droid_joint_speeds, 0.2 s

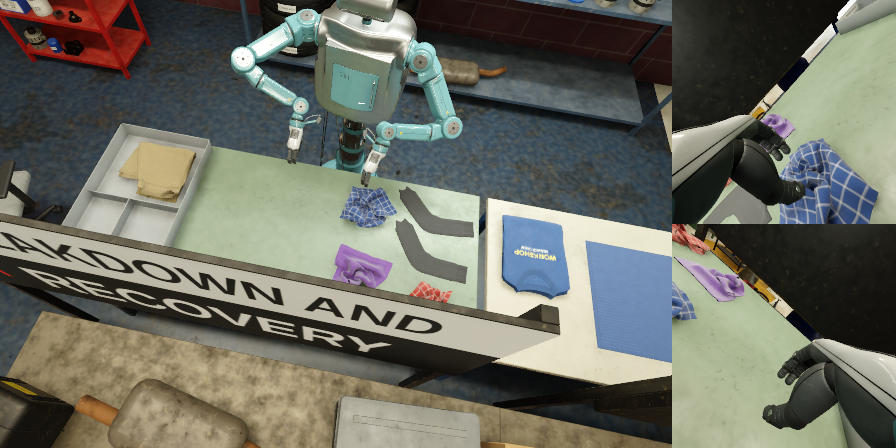R joints 83 42 -122 126 14 -72 108, 407 -154 168, 11 1 -99, 99 5 11, 43, tips 15 18 124, 21 76 126, 4 76 126. L joints 22 43 -51 128 6 -78 60, 400 176 168, 10 -1 -99, -99 4 -10, 44, tips 15 -17 125, 22 -76 125, 4 -77 125. Torso joints 456. Base. Camera 1380 311 1585, -45 -12 -89, -34 94 5

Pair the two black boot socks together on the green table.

[0.00, -0.02, 0.01, 0.00, 0.01, -0.02, 0.00, 0.55, 0.000, 0.000, 0.000, 0.000, 0.000, 0.000, 0.000, 0.000, 0.000, -0.01, 0.02, 0.01, 0.00, 0.01, 0.02, 0.00, 0.54, 0.000, 0.000, 0.000, 0.000, 0.000, 0.000, 0.000, 0.000, 0.000, 0.000, -0.031, 0.296, -0.06]
